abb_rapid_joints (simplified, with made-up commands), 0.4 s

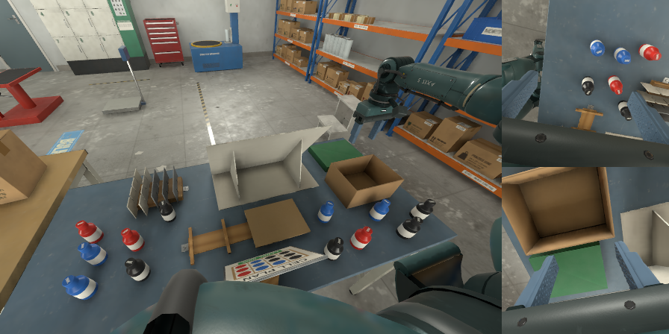R joints 103 63 -109 59 -81 87 -4, 502 -542 233, -1 0 -100, 1 100 0, 70. L joints 145 81 -127 124 -74 99 -48, 330 348 322, 1 0 -100, 100 0 1, 110. Torso joints 453. Base. Head -17 43. Camera 108 -24 586, 70 -22 -68, -30 -96 0
T_ROB_R: MoveAbsJ [102.8,62.7,-109.3,58.9,-80.8,86.7,-4.3], v10, fine, tool0;
T_ROB_R: g_MoveTo 69.9;
T_ROB_L: MoveAbsJ [144.7,80.7,-127.1,124.5,-74.1,99.4,-47.8], v10, fine, tool0;
T_ROB_L: g_MoveTo 110.0;
Set_torso [452.8];
Set_base [0.0,0.0,0.0];
Set_head [-17.2,42.9];

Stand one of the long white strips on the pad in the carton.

T_ROB_R: MoveAbsJ [110.9,60.3,-106.4,54.6,-82.6,97.8,-5.8], v300, fine, tool0;
T_ROB_L: MoveAbsJ [144.7,80.6,-127.1,124.4,-74.1,99.4,-47.8], v10, fine, tool0;
Set_base [-0.2,0.1,0.0];
